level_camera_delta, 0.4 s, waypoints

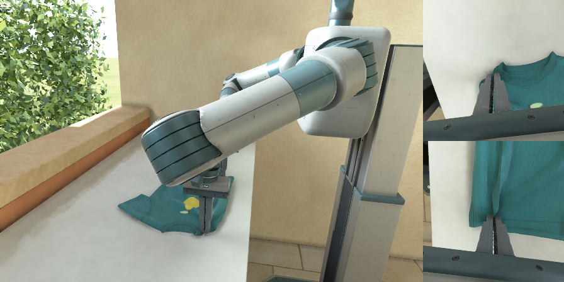R 63 524 1108, 0 100 0, -99 0 17, 4. L -1 524 738, 0 100 0, -98 0 17, 4. Base. Camera 1339, 1 32 95, 100 -3 0

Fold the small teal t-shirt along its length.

R497476502500500500501 L496476498499499499499 B500500500
